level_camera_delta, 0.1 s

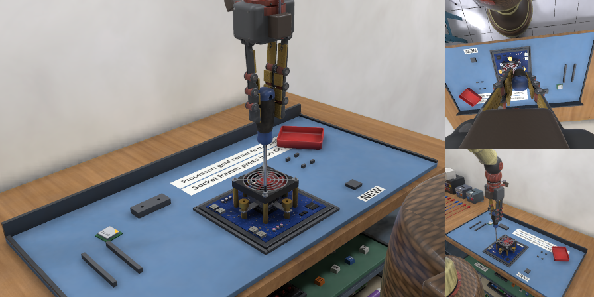R 56 339 857, -1 100 0, -79 -1 -61, 31. Camera 596, -2 43 90, 100 4 0

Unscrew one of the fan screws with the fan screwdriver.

R500500499500499500491
